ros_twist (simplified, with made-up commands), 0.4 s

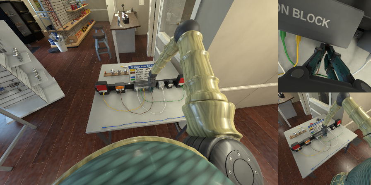R 753 -485 52, 0 0 -100, -31 -95 0, 11. Base. Camera 121 -35 842, 61 -29 -74, -43 -90 0

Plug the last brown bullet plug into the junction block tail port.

twist: {linear: {x: 0.022, y: -0.005, z: 0.000}, angular: {x: 0.00, y: 0.00, z: 0.02}}
gripper: {position: 0.000}
cmd_vel: {linear: {x: 0.000, y: 0.000}, angular: {z: 0.000}}
